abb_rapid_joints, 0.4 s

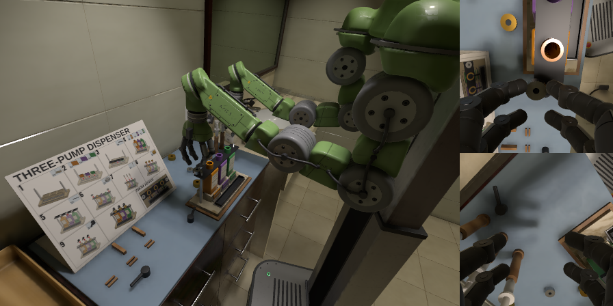R joints 15 -27 89 54 112 158 -29, 448 -296 184, 0 0 -100, -58 81 0, 60, tips 18 -38 146, 18 38 146, -18 38 146, -18 -38 147. L joints -20 -7 89 31 61 -149 66, 502 43 214, 0 0 -100, -96 27 0, 18, tips 18 17 147, 18 -17 147, -18 -18 147, -18 17 147. Torso joints 764. Base. Camera 287 656 650, 15 -84 -52, -97 -22 8
T_ROB_R: MoveAbsJ [15.0,-26.9,89.1,54.2,111.7,157.5,-28.8], vmax, fine, tool0;
T_ROB_R: g_MoveTo 59.6;
T_ROB_R: Set_thumb [18.3,-38.0,146.3];
T_ROB_R: Set_index [18.4,37.5,146.4];
T_ROB_R: Set_middle [-18.4,37.7,146.4];
T_ROB_R: Set_ring [-18.4,-37.9,146.5];
T_ROB_L: MoveAbsJ [-20.1,-6.5,89.4,30.5,61.3,-149.3,65.7], vmax, fine, tool0;
T_ROB_L: g_MoveTo 18.4;
T_ROB_L: Set_thumb [18.1,17.1,146.8];
T_ROB_L: Set_index [18.4,-17.3,146.9];
T_ROB_L: Set_middle [-18.4,-17.5,146.8];
T_ROB_L: Set_ring [-18.4,17.2,146.8];
Set_torso [763.7];
Set_base [0.0,0.0,0.0];

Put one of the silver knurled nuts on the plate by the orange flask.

T_ROB_R: g_MoveTo 60.1;
T_ROB_R: Set_thumb [18.3,-38.2,146.3];
T_ROB_R: Set_index [18.4,37.9,146.4];
T_ROB_R: Set_ring [-18.4,-38.4,146.6];
T_ROB_L: MoveAbsJ [-20.0,-7.6,85.7,33.9,58.5,-145.8,62.6], vmax, fine, tool0;
T_ROB_L: g_MoveTo 24.3;
T_ROB_L: Set_thumb [18.1,20.1,146.8];
T_ROB_L: Set_index [18.4,-20.3,146.9];
T_ROB_L: Set_middle [-18.4,-19.5,146.8];
T_ROB_L: Set_ring [-18.4,20.2,146.8];
Set_base [-0.1,0.0,0.0];
